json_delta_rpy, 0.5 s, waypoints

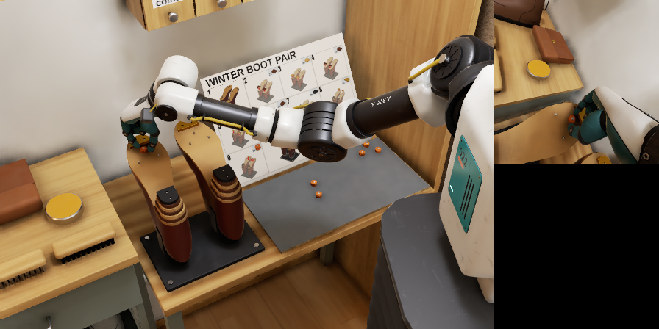R 581 -500 992, 0 0 -100, 90 -43 0, 10, tips 15 29 124, 15 65 125, 6 43 69, -10 41 61, -22 41 55. Base. Camera 368 581 1912, -1 -73 -68, -100 6 -4

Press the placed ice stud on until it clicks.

{"arm": {"position": {"x": 1.2, "y": 0.5, "z": 7.8}, "grip": 0.11, "thumb": {"thumb_x": 0.0, "thumb_y": -1.3, "thumb_z": 1.0}, "index": {"index_x": -0.1, "index_y": -0.2, "index_z": -0.1}, "middle": {"middle_x": 0.0, "middle_y": 0.5, "middle_z": 3.9}, "ring": {"ring_x": 0.1, "ring_y": -0.9, "ring_z": 4.7}, "little": {"little_x": 0.0, "little_y": -2.0, "little_z": 4.1}}}
